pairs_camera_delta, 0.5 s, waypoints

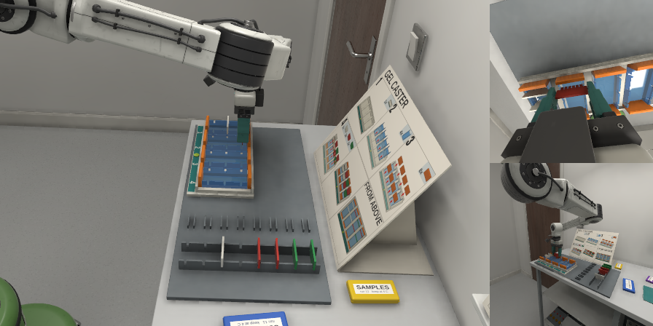R -5 -83 1232, -5 82 56, -1 56 -83, 59. Base. Camera 707, 5 -82 -57

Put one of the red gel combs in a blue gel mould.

position x=-1 y=+13 z=+9 rotation rx=+0.1 ry=+0.0 rz=+0.0 grip=-10 | base forward=+0 left=+0 turn_left=+0.0
